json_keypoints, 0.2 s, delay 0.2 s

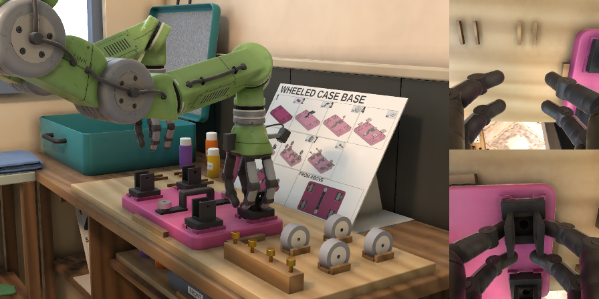R 499 -100 80, -1 -1 -100, -2 -100 1, 30, tips 18 -22 146, 18 23 146, -18 14 144, -18 -15 145. L 494 288 135, 0 0 -100, -1 -100 0, 43, tips 18 30 146, 18 -29 146, -18 -29 146, -18 29 146. Base. Camera -167 -1060 404, 53 83 -19, 84 -54 0
{"right": {"points": [500.5, -99.5, 200.0, 499.8, -75.5, 79.8, 499.0, -125.1, 80.2], "thumb": [18.4, -22.4, 146.5], "index": [18.4, 23.2, 146.4], "middle": [-18.4, 13.6, 144.4], "ring": [-18.4, -15.2, 144.6]}, "left": {"points": [494.6, 288.0, 254.6, 494.2, 256.7, 134.6, 494.8, 319.5, 134.6], "thumb": [18.2, 29.5, 146.4], "index": [18.4, -29.3, 146.4], "middle": [-18.4, -28.8, 146.1], "ring": [-18.4, 28.5, 146.3]}, "base": [0.0, 0.0, 0.000]}

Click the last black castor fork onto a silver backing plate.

{"right": {"points": [500.1, -99.1, 186.3, 499.4, -82.8, 66.2, 498.8, -117.0, 66.4], "thumb": [18.4, -16.3, 145.0], "index": [18.4, 14.8, 144.6], "ring": [-18.4, -14.9, 144.8]}, "left": {"points": [493.9, 288.2, 254.9, 493.5, 256.7, 134.9, 494.1, 319.8, 134.9], "index": [18.4, -29.4, 146.3], "middle": [-18.4, -28.4, 146.1], "ring": [-18.4, 28.7, 146.2]}, "base": [0.1, -0.1, 0.000]}
